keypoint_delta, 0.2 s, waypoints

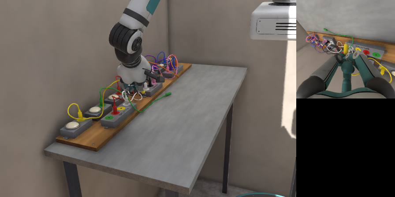R -50 325 903, 6 77 64, -100 7 1, 21, tips 0 22 111, -6 5 130, 3 9 143, 15 -17 84, -9 -1 144. Base. Camera 473, -2 38 92, 100 5 0

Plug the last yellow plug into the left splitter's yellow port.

R498506518420496513436459519t500505495i490500490m491491492r497501509l512508491 B500500500
